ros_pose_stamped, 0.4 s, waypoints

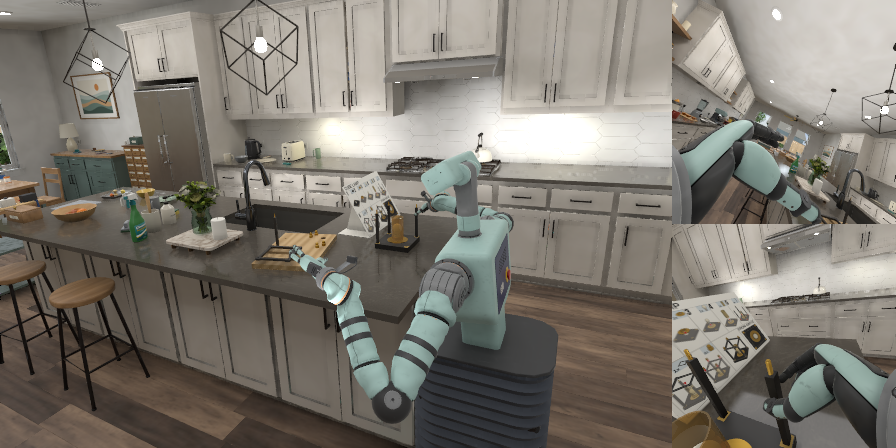R 429 -722 152, 79 -1 -61, -2 -100 -1, 15, tips 13 20 104, 12 59 106, 5 36 61. L 441 245 307, 53 -84 -6, -78 -46 -42, 81, tips 13 10 103, 18 -89 104, 3 -89 105. Base. Camera -216 1242 786, 47 -83 -31, -88 -47 -6
right_pose: {position: {x: 0.4291, y: -0.7221, z: 0.1521}, orientation: {x: 0.897, y: -0.009, z: 0.442, w: 0.001}}
right_gripper: {position: 0.0152}
right_thumb: {thumb_x: 0.0130, thumb_y: 0.0196, thumb_z: 0.1045}
right_index: {index_x: 0.0125, index_y: 0.0586, index_z: 0.1057}
right_middle: {middle_x: 0.0053, middle_y: 0.0361, middle_z: 0.0614}
left_pose: {position: {x: 0.4407, y: 0.2451, z: 0.3073}, orientation: {x: 0.547, y: -0.480, z: 0.658, w: 0.195}}
left_gripper: {position: 0.0806}
left_thumb: {thumb_x: 0.0127, thumb_y: 0.0103, thumb_z: 0.1033}
left_index: {index_x: 0.0178, index_y: -0.0890, index_z: 0.1043}
left_middle: {middle_x: 0.0034, middle_y: -0.0895, middle_z: 0.1053}
base: {forward: 0.0000, left: 0.0000, turn_left: 0.000}

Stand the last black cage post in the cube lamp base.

right_pose: {position: {x: 0.4145, y: -0.7220, z: 0.1660}, orientation: {x: 0.897, y: -0.009, z: 0.442, w: 0.001}}
right_gripper: {position: 0.0151}
right_thumb: {thumb_x: 0.0131, thumb_y: 0.0191, thumb_z: 0.1045}
right_index: {index_x: 0.0124, index_y: 0.0583, index_z: 0.1056}
right_middle: {middle_x: 0.0051, middle_y: 0.0360, middle_z: 0.0622}
left_pose: {position: {x: 0.4406, y: 0.2452, z: 0.3073}, orientation: {x: 0.547, y: -0.480, z: 0.658, w: 0.194}}
base: {forward: 0.0000, left: -0.0001, turn_left: 0.000}
